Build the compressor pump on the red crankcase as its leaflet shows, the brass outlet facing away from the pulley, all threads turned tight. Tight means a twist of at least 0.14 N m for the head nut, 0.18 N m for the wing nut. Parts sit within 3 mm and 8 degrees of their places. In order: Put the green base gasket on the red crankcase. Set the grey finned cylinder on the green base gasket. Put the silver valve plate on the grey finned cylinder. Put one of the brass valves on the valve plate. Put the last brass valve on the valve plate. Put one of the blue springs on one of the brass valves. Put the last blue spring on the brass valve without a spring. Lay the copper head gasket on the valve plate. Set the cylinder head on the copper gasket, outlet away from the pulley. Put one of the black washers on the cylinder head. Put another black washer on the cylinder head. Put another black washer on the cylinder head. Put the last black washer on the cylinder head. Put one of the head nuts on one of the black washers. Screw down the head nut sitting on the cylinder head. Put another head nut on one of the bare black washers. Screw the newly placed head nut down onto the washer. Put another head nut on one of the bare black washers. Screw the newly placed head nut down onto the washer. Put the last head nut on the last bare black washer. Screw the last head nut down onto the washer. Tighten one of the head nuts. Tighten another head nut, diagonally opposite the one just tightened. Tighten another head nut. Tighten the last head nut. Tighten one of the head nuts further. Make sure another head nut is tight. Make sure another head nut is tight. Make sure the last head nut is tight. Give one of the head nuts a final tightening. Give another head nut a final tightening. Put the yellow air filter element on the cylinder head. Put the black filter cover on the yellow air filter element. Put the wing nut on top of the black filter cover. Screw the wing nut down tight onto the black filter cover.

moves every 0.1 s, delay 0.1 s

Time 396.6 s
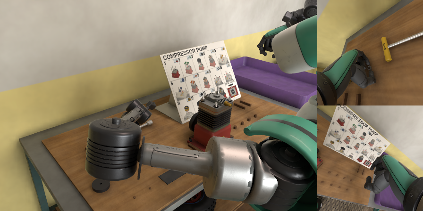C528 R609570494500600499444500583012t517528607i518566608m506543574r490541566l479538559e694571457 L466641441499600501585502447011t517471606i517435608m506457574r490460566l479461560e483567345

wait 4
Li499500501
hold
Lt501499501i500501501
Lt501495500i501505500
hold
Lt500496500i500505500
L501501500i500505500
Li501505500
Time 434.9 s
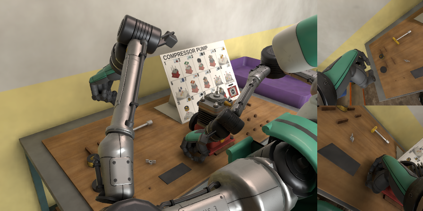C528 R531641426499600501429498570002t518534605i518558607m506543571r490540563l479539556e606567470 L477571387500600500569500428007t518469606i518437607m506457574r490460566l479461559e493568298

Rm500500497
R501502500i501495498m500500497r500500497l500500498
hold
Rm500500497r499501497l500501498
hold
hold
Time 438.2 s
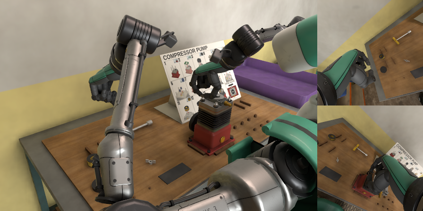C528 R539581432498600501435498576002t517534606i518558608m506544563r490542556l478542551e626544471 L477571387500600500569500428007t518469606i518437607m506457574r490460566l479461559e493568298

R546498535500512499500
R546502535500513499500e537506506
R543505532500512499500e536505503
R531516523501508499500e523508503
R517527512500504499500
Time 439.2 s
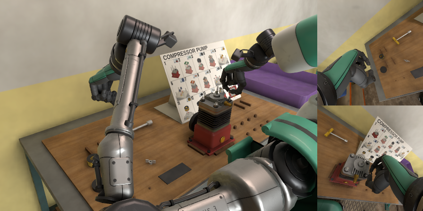C528 R562589450499600501453499588002t517534606i518558608m506544563r490542556l478542551e649552476 L477571387500600500569500428007t518469606i518437607m506457574r490460566l479461559e493568298

hold
hold
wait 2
R502503501
R502506502501500501500t501504499i501494497m500501499r500501500
R502508502
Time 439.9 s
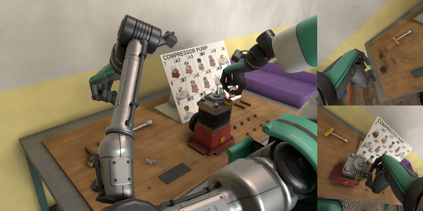C528 R562590451499600501453498588002t517534606i518558608m506545563r490542556l478542551e649553476 L477571387500600500569500428007t518469606i518437607m506457574r490460566l479461559e493568298

R502507501
hold
hold
hold
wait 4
R502501500499500502500
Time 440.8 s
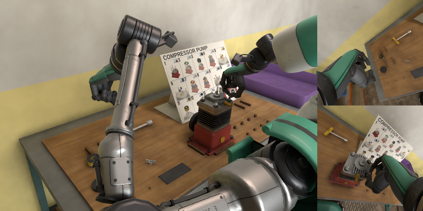C528 R562592451499600502453498588003t518534606i518558608m506545562r490543556l478542551e649554476 L477571387500600500569500428007t518469606i518437607m506457574r490460566l479461559e493568298

R502501500498500503500
R502501501498500504500
R502501501498500504500
hold
hold
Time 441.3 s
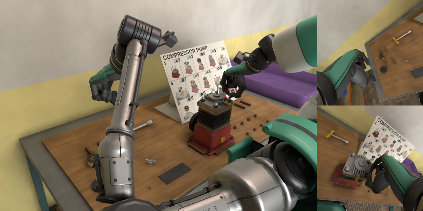C528 R562592451493600499453498588003t518534606i518558608m506545562r490543556l478542551e652555476 L477571387500600500569500428007t518469606i518437607m506457574r490460566l479461559e493568298

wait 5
R502502501
R502503501
R502505500
R502506500
R502507500
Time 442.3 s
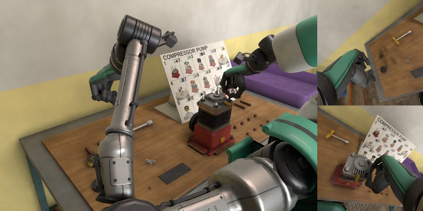C528 R562593451493600499453498588003t518534606i518558608m506545562r490543556l478542551e652556476 L477571387500600500569500428007t518469606i518437607m506457574r490460566l479461559e493568298

R502506500
R502505500
hold
hold
Rt500504498i501497498
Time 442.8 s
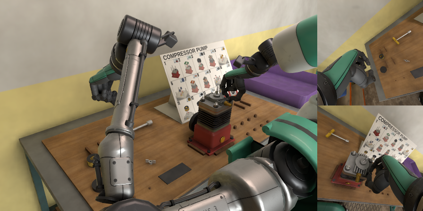C528 R562595451493600499453498588004t518532606i519559607m506545562r490543556l478542551e652557476 L477571387500600500569500428007t518469606i518437607m506457574r490460566l479461559e493568298

Rt500501499i500499499
Rt500499500i500501500
Rt500498500i500501500
Rt500497500i500502500
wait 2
R502501500501500499500t500501500i500502500m500499505r500499504l500498502
R502502500502500497500m500499506l500498505
R502503500502500496500m500500506r500497504l501498505
R502503500501500496500t499501500m500500506r500499505l500500502
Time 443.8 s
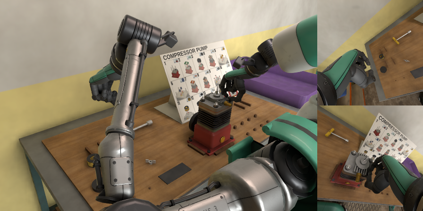C528 R562596451496600501453498588006t518531606i518561607m506544567r490541560l478540554e650556476 L477571387500600500569500428007t518469606i518437607m506457574r490460566l479461559e493568298

R502502499501500498500m500499505r500499505l500500502
R502501500
hold
Rm500500501l500500502
hold
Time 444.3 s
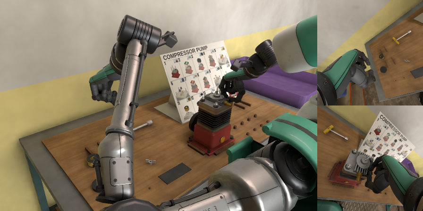C528 R563596451499600502453498588005t517532606i518562607m506543574r490540565l478539559e649556476 L477571387500600500569500428007t518469606i518437607m506457574r490460566l479461559e493568298

hold
R502501495l501500501
R503501491
R503500494
R504501499
R506501502i500496500e497495499
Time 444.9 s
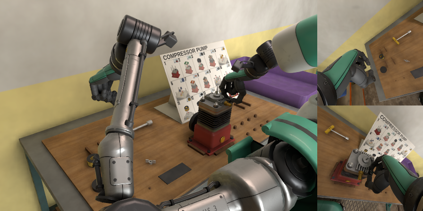C528 R563596449499600502453498588007t517532606i518564608m506543574r490540565l479539559e649555476 L477571387500600500569500428007t518469606i518437607m506457574r490460566l479461559e493568298

R508501502
R509501500
R509501498i500496498
R508501496i500495498
R508501495
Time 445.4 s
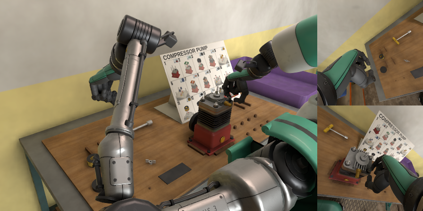C528 R566596450499600502453498588006t517532606i517564609m506543574r490540565l479539559e652555476 L477571387500600500569500428007t518469606i518437607m506457574r490460566l479461559e493568298

R509501496i500495497
R509501500i500495497
R499501516i500496498
R488501530i499500500
R486502523i499502501
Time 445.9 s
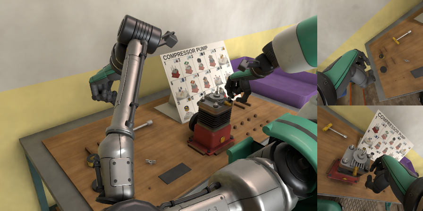C528 R566596454499600502453498588004t517532606i518559606m507543574r490540565l479539559e655557476 L477571387500600500569500428007t518469606i518437607m506457574r490460566l479461559e493568298

R491501504r500500501
R497501493i500502501
R501500492t501500500
R501501492
R499501492t503499501
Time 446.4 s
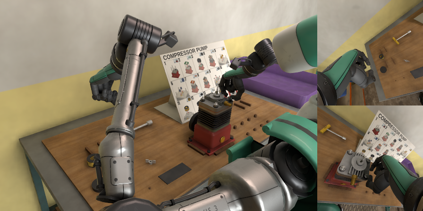C528 R563596454499600502453498588004t515533606i518562608m507543574r490540566l479539559e652557476 L477571387500600500569500428007t518469606i518437607m506457574r490460566l479461559e493568298

R497501493t504499501
R495500495
R493501497t506500500
R493501498 L500501500
R499502494e484492499
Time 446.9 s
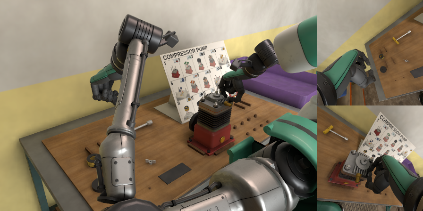C528 R561596452498600502453498588007t519530608i518562608m507543574r490540566l479539559e648556477 L477571387500600500569500428007t518469606i518437607m506457574r490460566l479461559e493568298

R507502489t503502498
R510501491t500501499
R509500498t499500500
R507501502t497500500
R508501502i500497499
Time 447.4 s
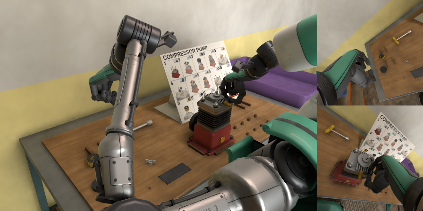C528 R563596450499600502453498588006t519532606i518564608m507543574r490540566l479539560e649555476 L477571387500600500569500428007t518469606i518437607m506457574r490460566l479461559e493567298

R509501501
R510501499i500496499
R509501496i500496499
R508501495i500495499
R509502496
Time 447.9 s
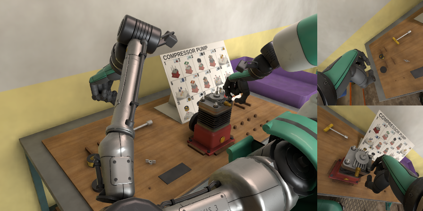C528 R567596449499600502453498588006t518532606i518563608m507543574r490540566l479539560e652555476 L477571387500600500569500428007t518469606i518437607m506457574r490460566l479461559e493567298

R509502500
R499501516
R488500530i500501500
R486501523i500502500
R490501505
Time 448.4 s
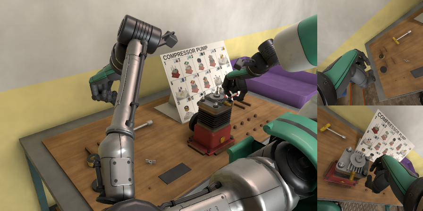C528 R564597456499600501453499588005t517532606i518561608m507543574r490540566l479539560e654558476 L477571387500600500569500428007t518469606i518437607m506457574r490460566l479461559e493567298

R497500493
R501500492
R501500492e487492500
R499500493t503499501
R497501493
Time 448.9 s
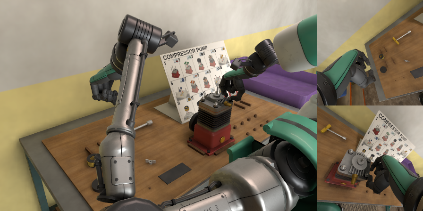C528 R563597454499600502453498588005t515533606i518561608m507543574r490540566l479539560e652556476 L477571387500600500569500428007t518469606i518437607m506457574r490460566l479461559e493568298

R495500494t505499501
R493501496
R493501498t506500500
R498502494t506501499
R505502489
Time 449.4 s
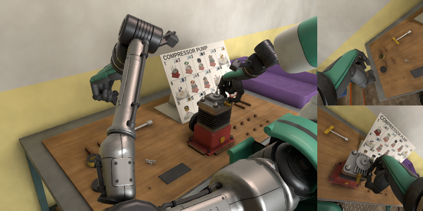C528 R561596451499600502453498588007t519531607i518561608m507543574r490540567l479539560e648555476 L477571387500600500569500428007t518469606i518437607m506457574r490460566l479461559e493568298

R509502492t501502499
R509500499
R508501502t498500500
R509501502t497500500
R509501501
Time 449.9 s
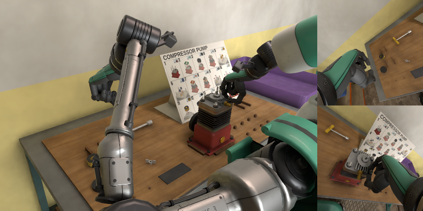C528 R564596450499600502453498588006t519532606i518564608m507543574r490540566l479539560e650555476 L477571387500600500569500428007t518469606i518437607m506457574r490460566l479461559e493568298

R509501499i500497499
R508501496
R508501495i500496499
R509501496
R509502500
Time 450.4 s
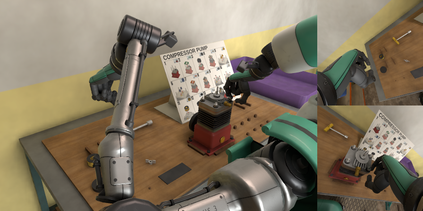C528 R567596449499600502453498588006t518532606i518562608m507543574r490540566l479539560e652556476 L477571387500600500569500428007t518469606i518437607m506457574r490460566l479461559e493568298

R499501516i500496499
R488501530i500499500e494501501
R486501523i500501500
R491501505i500502500
R497500493
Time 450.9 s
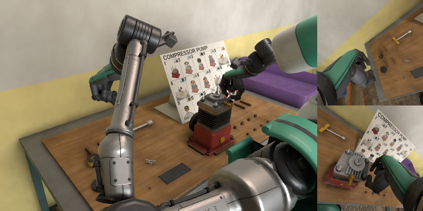C528 R563597456499600501453498588005t517533606i518561607m507543574r490540566l479539560e653557476 L477571387500600500569500428007t518469606i518437607m506457574r490460566l479461559e493568298

R501500492
R501500492
R500501493t503499501
R497501493
R495500494t505499501
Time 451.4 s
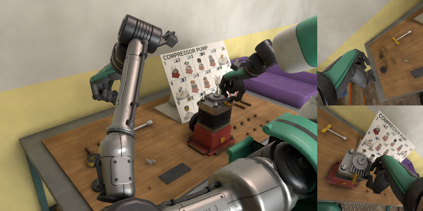C528 R563597453499600502453498588005t514533606i518561607m507543574r490540567l479539560e651556476 L477571387500600500569500428007t518469606i518437607m506457574r490460566l479461559e493568299

R493501496
R493501499t506500500
R499502499t507501499
R505502498
R507502499
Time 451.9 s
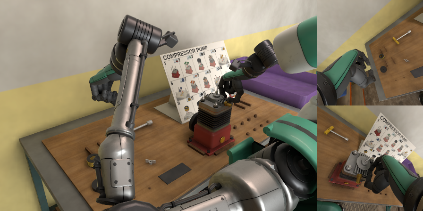C528 R562597451499600502453498588006t521531607i518561607m507543574r490540566l479539560e649556476 L476571387500600500569500428007t518469606i518437607m506457574r490460566l479461559e493568298

Rt500502499
hold
Rt498501500
Rt498501500
Rt497501500
hold
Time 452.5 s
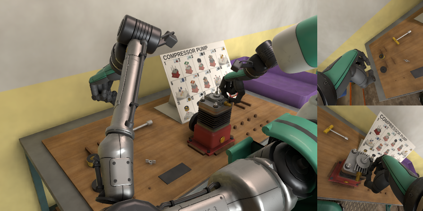C528 R563597451499600502453498588005t520533606i518561607m507543574r490540566l479539560e649556476 L477571387500600500569500428007t518469606i518437607m506457574r490460566l479461559e493568298

Rt497500500
hold
R502501497
R501501492
R502500491
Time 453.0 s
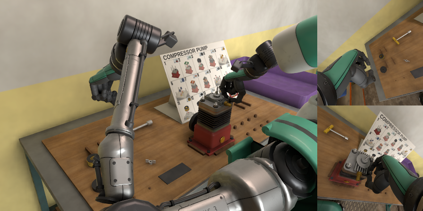C528 R563597450499600502453498588006t517532606i518563608m507543574r490540566l479539560e648555476 L477571387500600500569500428007t518469606i518437607m506457574r490460566l479461559e493568298

R503500496t501500500i500499500
R505501500
R507501502i500496499
R509501501
R509501500i500496499
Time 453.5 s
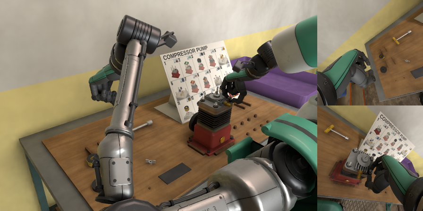C528 R564596450499600502453498588007t518532606i517564609m507543574r490540566l479539560e650556476 L477571387500600500569500428007t518469606i518437607m506457574r490460566l479461559e493568298

R508502497i501495498
R507501495
R508501495i501495498
R510501496
R506501507i501495498
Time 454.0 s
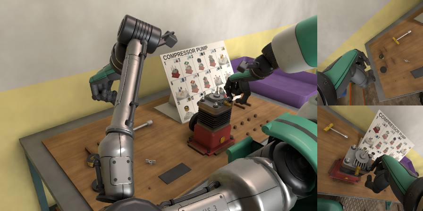C528 R568596449499600502453498588005t518532606i518561607m507543574r490540566l479539560e653556476 L477571387500600500569500428007t518469606i518437607m506457574r490460566l479461559e493568298

R495501525e499501500
R488501529i500501501
R490501514i499503501
R495501497
R499501492
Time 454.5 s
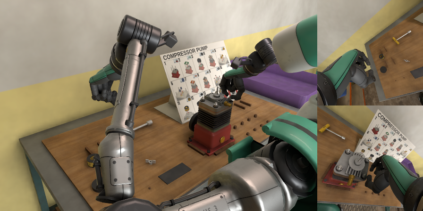C528 R564597456499600501453498588005t517533606i518561607m507543574r490540567l479539560e653557476 L477571387500600500569500428007t518469606i518437607m506457574r490460566l479461559e493568298

R501500493
R501501493
R499501493
R497501494
R495500496t503499500
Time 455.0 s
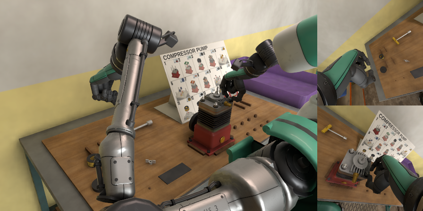C528 R563597453499600502453498588005t515532606i518561608m507543574r490540567l479539560e651556476 L477571387500600500569500428007t518469606i518437607m506457574r490460566l479461559e493568298

R494500498t504499500
R496501496t504500500
R501501490
R505501489t502502499
R507501495
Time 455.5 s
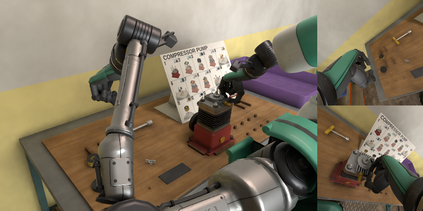C528 R562596449499600502453498588007t519532607i518563608m507543574r490540567l479539560e647555477 L476571387500600500569500428007t518469606i518437607m506457574r490460566l479461559e493568298

R507501501t499501500
R508501502t498500500
R509501501i500497499
R509501499
R508501497i501496499
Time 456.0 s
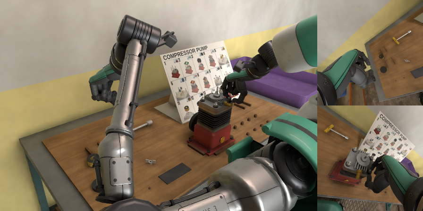C528 R565596450499600502453498588007t518532606i517564608m507543574r490540566l479539560e651556476 L477571387500600500569500428007t518469606i518437607m506457574r490460566l479461559e493568298

R507501495i501495499
R508501495
R511501496i501494498
R506501507i501494498
R495501525e499501500
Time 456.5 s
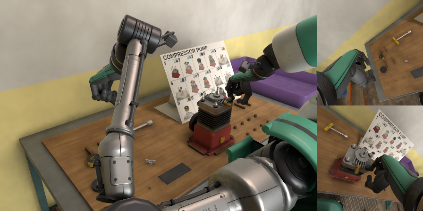C528 R568596449499600502453498588004t518532606i518559607m507543574r490540566l479539560e653557476 L477571387500600500569500428007t518469606i518437607m506457574r490460566l479461559e493568298

R488501529i500501500e495499501
R490501514i499503501
R495502498
R499500493
R502500493
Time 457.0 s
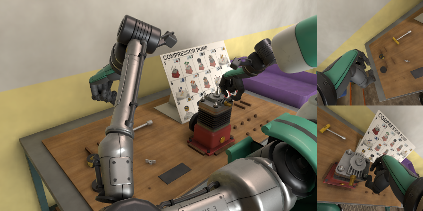C528 R563597455499600502453498588005t516533606i518561608m507543574r490540567l479539560e653557476 L477571387500600500569500428007t518469606i518437607m506457574r490460566l479461559e493568298

R501500493
R499501493
R497501494t502500500
R495501496t503500500
R494500498t504500500
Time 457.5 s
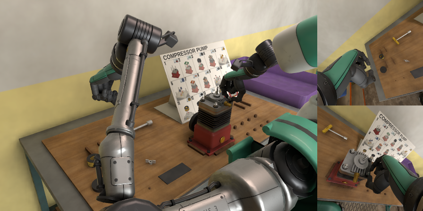C528 R563596452499600502453498588006t515532607i518561608m507543574r490540567l479539560e650556476 L477571387500600500569500428007t518469606i518437607m506457574r490460566l479461559e493568298

R496501496
R501501490
R505501489t502502499
R507501495t500501499
R507501501t498500500
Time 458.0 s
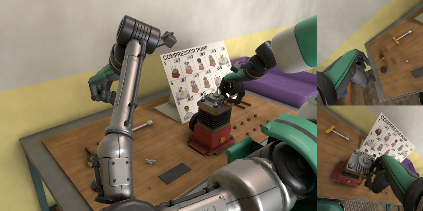C528 R562596449499600502453498588006t519532606i517564609m507543574r490540567l479539560e648555476 L476571387500600500569500428007t518469606i518437607m506457574r490460566l479461559e493568298

R508501502
R509501501
R509501500i501496498
R508502498
R508501495
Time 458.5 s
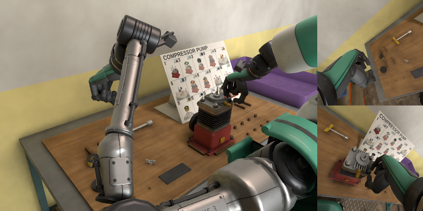C528 R565596450499600502453498588007t517532607i518564608m507543574r490540567l479539560e651556476 L477571387500600500569500428007t518469606i518437607m506457574r490460566l479461559e493568298

R509501495i501495498
R511501496
R505501507i501495498
R494500525
R488501529i499501501
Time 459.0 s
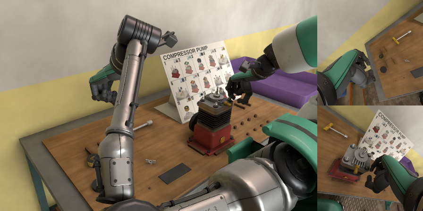C528 R567596452499600502453498588004t517532607i519559606m507543574r490540566l479539560e654557476 L477571387500600500569500428007t518469606i518437607m506457574r490460566l479461559e493568298

R490502514i499503501e485496501
R495502498
R500500492
R502500493t501500500
R501500493
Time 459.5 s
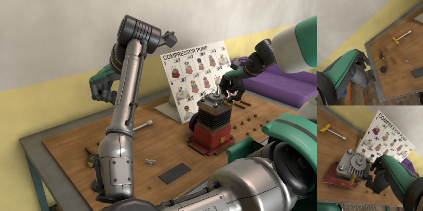C528 R564596454499600502453498588005t516533606i518562607m507543574r490540567l479539560e652557476 L477571387500600500569500428007t518469606i518437607m506457574r490460566l479461559e493568298

R499501494
R496501494t503499500
R495501496
R494500498t504500500
R497501499t504501500
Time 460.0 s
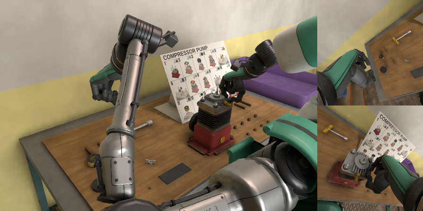C528 R562596452499600502453498588007t516531607i518562607m507543574r490540566l479539560e649556476 L477571387500600500569500428007t518469606i518437607m506457574r490460566l479461559e493568298

R502501498t504502499
R506501498
hold
R504501499t501502499
Rt500502499
